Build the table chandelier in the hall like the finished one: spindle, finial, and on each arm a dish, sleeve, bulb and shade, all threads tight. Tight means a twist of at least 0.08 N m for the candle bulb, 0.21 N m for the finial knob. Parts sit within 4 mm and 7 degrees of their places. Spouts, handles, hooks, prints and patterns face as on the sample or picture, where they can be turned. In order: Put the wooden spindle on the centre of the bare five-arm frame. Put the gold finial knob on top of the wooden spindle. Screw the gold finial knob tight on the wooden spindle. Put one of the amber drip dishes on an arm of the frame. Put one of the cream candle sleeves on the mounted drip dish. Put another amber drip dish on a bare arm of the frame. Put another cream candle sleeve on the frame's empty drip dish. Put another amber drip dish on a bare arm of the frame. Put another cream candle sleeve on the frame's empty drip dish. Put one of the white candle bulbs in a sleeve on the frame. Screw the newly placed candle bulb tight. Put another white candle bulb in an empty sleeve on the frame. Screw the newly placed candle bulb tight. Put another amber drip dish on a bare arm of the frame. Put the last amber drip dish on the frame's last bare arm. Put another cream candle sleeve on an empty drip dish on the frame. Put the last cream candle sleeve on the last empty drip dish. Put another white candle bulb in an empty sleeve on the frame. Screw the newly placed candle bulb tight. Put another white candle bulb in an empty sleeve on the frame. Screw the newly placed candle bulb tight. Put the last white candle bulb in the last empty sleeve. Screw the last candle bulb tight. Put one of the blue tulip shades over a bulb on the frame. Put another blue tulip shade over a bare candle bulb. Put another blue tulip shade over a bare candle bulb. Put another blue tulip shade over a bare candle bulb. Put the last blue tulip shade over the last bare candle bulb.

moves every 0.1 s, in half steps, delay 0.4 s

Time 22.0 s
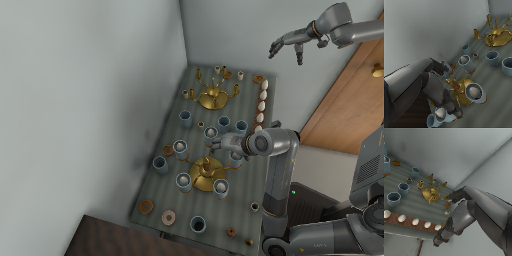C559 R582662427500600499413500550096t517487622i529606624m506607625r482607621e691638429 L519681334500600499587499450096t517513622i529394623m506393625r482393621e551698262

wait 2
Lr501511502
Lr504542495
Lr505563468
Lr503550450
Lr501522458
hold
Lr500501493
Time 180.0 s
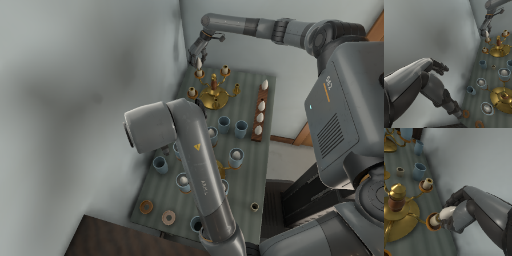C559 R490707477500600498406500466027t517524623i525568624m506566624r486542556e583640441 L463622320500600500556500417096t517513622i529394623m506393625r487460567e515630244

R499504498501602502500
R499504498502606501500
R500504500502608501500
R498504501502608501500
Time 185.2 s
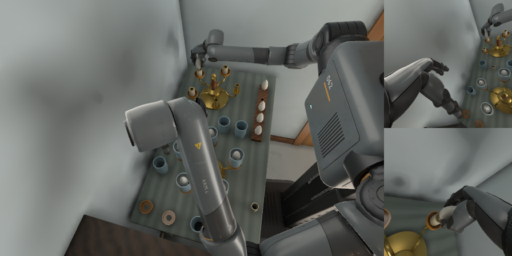C559 R490707477500600500453500588026t516525624i525569625m506566624r487541558e588661423 L463622321500600500556500417096t517513622i529394623m506393625r487460567e515630244

R498498501501554498500
R498498501501526498500
hold
hold
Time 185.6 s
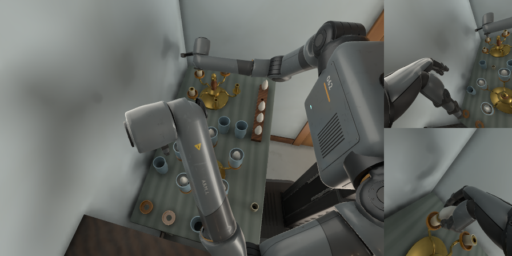C559 R490707477499600500510500599026t516525624i525568625m506566624r487542557e571664415 L463622320500600500556500417096t517513622i529394623m506393625r487460567e515630244

R501500502499496498500t502508498i500496499m500497499r500501500
R501500502499494498500t500501500i500499500m500499500r500501500
R500498500498490499500t500499500i500501500m500501500r500499500
R500500500498484499500t500499500i500502500m500502500r500499500
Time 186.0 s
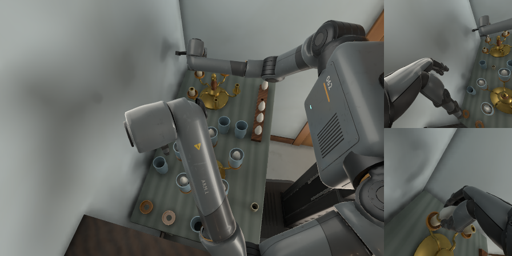C559 R490707477500600501521499598026t516525624i525568625m506566624r487542557e568663415 L463622321500600500556500417096t517513622i529394623m506393625r487460567e515630244

R500500500500466500500t500499500i500502500m500503500
R500500500500446500500t500498500i500503500m500503500
R502500501499426498500t500493500i501507500m500508500r500499503
R502500501499410498500t501493500i500505500r500499505
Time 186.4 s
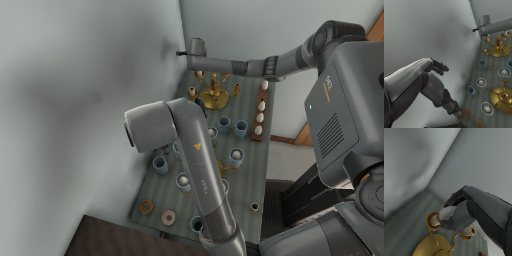C559 R490707477500600500513500599030t516522624i526570625m506567624r487542557e570663415 L463622321500600500556500417096t517513622i529394623m506393625r487460567e515630244

R501500502498402501500t501497500r500499507e577472544
R501502502498400501500r500499506
R500500500498400501500r500500504
R500500500498402501500r500500502
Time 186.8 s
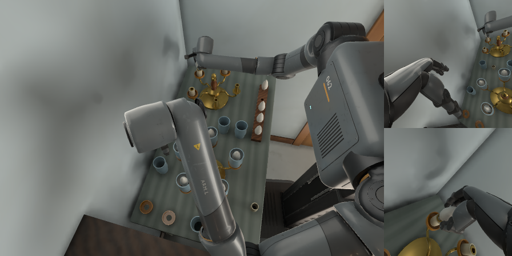C559 R490707477501600501461500592042t516517624i526576625m506575625r487541560e584663420 L463622320500600500556500417096t517513622i529394623m506393625r487460567e515630244

R500500500500404500500
R501500502499408498500r500500501
R501500502498410499500e453458532
R499498502498408499500
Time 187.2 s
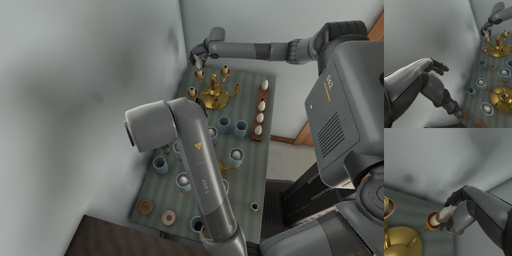C559 R490707477500600500409500541043t516517624i526576625m506576625r487540566e594652433 L463622321500600500556500417096t517513622i529394623m506393625r487460567e515630244

R498496499496416501500
R498494499496430501500
R499498496498456501500
R499498498500482500500
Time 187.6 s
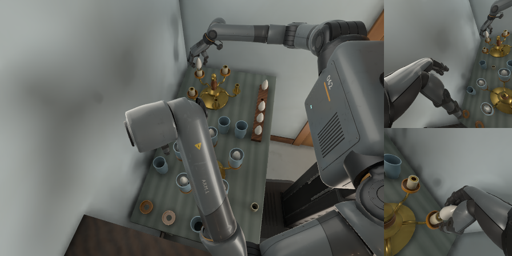C559 R490708477501600501406501465043t516517624i526576625m506576625r487540567e586642440 L463622321500600500556500417096t517513622i529394623m506393625r487460567e515630244

hold
hold
hold
hold
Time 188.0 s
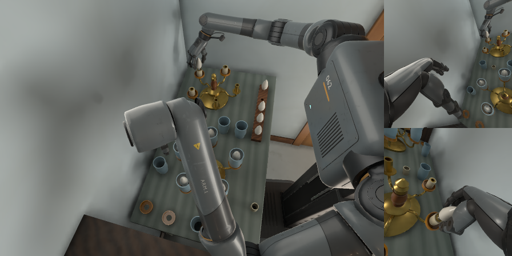C559 R490708477500600500419500441043t516517624i526576625m506576625r487540567e574639440 L463622321500600500556500417096t517513622i529394623m506393625r487460567e515630244

hold
R498500501
hold
hold
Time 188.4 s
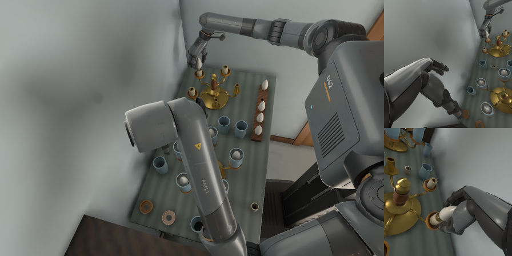C559 R490707477500600500419500441043t516517624i526576625m506576625r487540567e574639440 L463622321500600500556500417096t517513622i529394623m506393625r487460567e515630244

R502500499500504500500t500502500i500499500m500499500
R502500499500506500500t500507500i499493500m500493500
R500500500500508500500t500513500i499488500m500488500
R500500500500512500500t500506500i499494500m500495500
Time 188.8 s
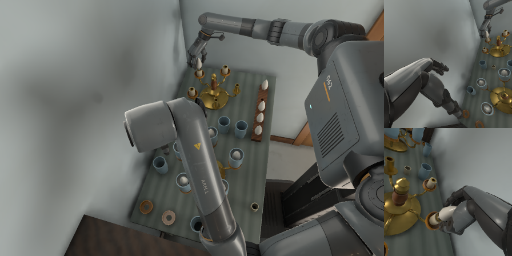C559 R489707477500600500419500441043t516517624i526576625m506576625r487540567e574639440 L463622321500600500556500417096t517513622i529394623m506393625r487460567e515630244

R500500500500530500500t501504499i500499499m500499499r500500499
R501500502500552500500t502509497i500497498m500499498r500500497
R502502501500572500500t502514496i500494498m500496498
R501502498500586500500r500500497e569538478
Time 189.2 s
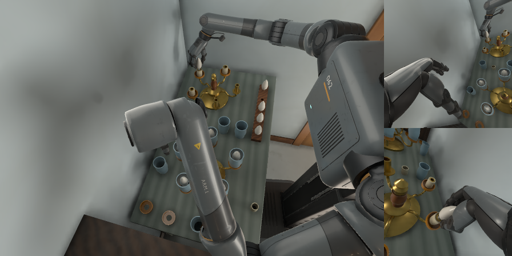C559 R490707477500600500414500449029t516524624i526569625m506568625r487540567e576640440 L463622321500600500556500417096t517513622i529394623m506393625r487460567e515630244

R499500498501592502500i499491498m500496499r500500497
R498498499501592502500r500500497e531554458
R498498499501594502500r500500497
R498500499501598502500t502512497r500500497
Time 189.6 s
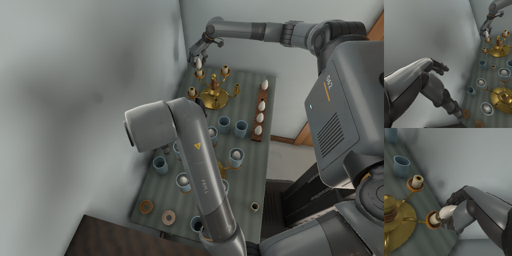C559 R490708477501600500400501495026t516526623i526570624m506567623r487540563e590645438 L463622321500600500556500417096t517513622i529394623m506393625r487460567e515630244

R498498499502600501500
R498498499502602499500i499493499r500501498
R496500499502602499500
R496498501502600499500
